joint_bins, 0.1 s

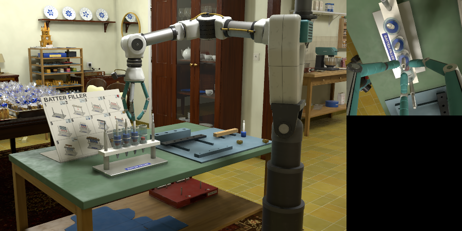R joints 98 17 -109 70 -78 76 -60, 604 -2 202, 2 0 -100, 35 -94 0, 21, tips 0 -17 199, 15 8 199, -15 8 199. Torso joints 460. Base. Camera -200 1322 507, 42 -89 -19, -90 -43 0

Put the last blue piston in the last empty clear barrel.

131 134 129 134 128 130 128 31 128 128 128 128 128 128 128 128 128 128 128 128 128
